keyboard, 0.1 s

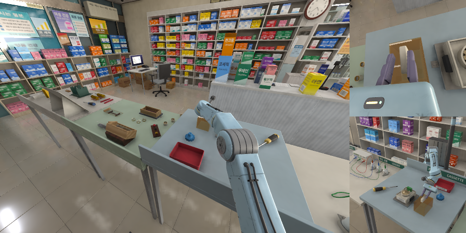R 244 418 739, 42 51 75, 87 0 -48, 28. Base. Camera 552, 0 53 85, 100 0 0

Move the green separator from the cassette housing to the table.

> d7 r9 s8 z13
